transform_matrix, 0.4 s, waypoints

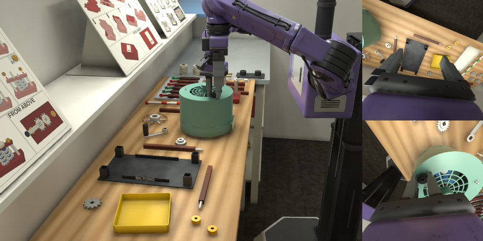R 451 71 183, 0 0 -100, 93 -37 0, 26. L 443 385 352, 0 0 -100, 0 100 0, 94. Base. Camera 471 1472 704, 7 -91 -41, -100 -6 -3
right matrix: 0.368 0.930 -0.004 0.451 0.930 -0.368 -0.003 0.071 -0.004 -0.003 -1.000 0.183; gripper: 0.026
left matrix: -1.000 0.000 0.000 0.443 0.000 1.000 0.000 0.385 0.000 0.000 -1.000 0.352; gripper: 0.094
base: 0.000 0.000 0.000

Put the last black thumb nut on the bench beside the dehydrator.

right matrix: -0.582 0.813 0.000 0.451 0.813 0.582 -0.005 0.073 -0.004 -0.003 -1.000 0.183; gripper: 0.000
left matrix: -1.000 0.000 0.000 0.444 0.000 1.000 0.000 0.384 0.000 0.000 -1.000 0.352
